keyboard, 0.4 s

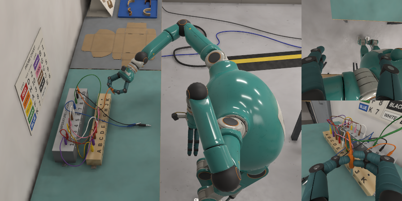R -197 1286 1435, -64 40 -65, -75 -20 62, 5, tips 0 -12 129, 12 10 130, -12 10 130. L 163 1099 959, 0 100 1, 4 -1 100, 126, tips 0 75 145, 12 -74 147, -12 -74 147. Base. Camera 1449, 0 69 73, 100 0 0

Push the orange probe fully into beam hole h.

R> a39 f32 s5 k20 e11 j8 x5
